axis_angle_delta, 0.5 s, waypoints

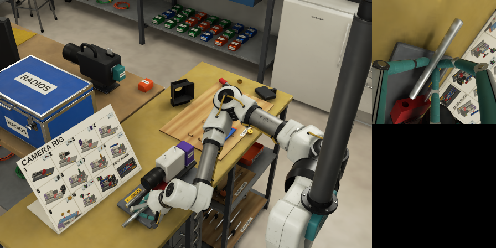R 553 43 55, 64 -3 -77, 76 -5 64, 12, tips 0 -16 199, 8 8 197, -8 8 198. Base. Camera -165 778 1300, 44 -63 -64, -81 -58 1

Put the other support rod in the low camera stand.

position: -0.1 -2.4 -0.5; rotation: -0.90 -0.43 -0.08 0.5; gripper: 0.0; thumb: 0.0 0.8 -0.2; index: -0.2 -0.5 -0.1; middle: 0.3 -0.4 -0.1
base: 0.0 0.0 0.0
